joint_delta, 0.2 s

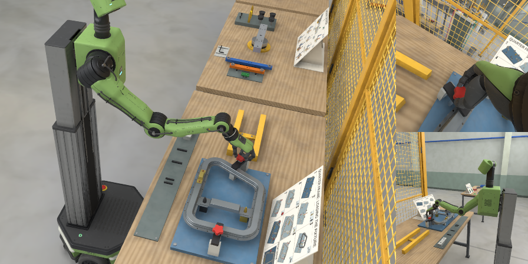R joints 44 -3 66 -72 7, 710 -111 105, 1 11 -99, 100 -6 1, 29, tips 15 21 124, 24 61 125, 6 69 125, -10 44 56. Torso joints 777. Base. Camera 662 -1571 1403, -8 77 -63, 98 18 8

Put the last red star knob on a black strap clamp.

R501500501497501503t500498500i500502500m500502500r500500500 B500500500
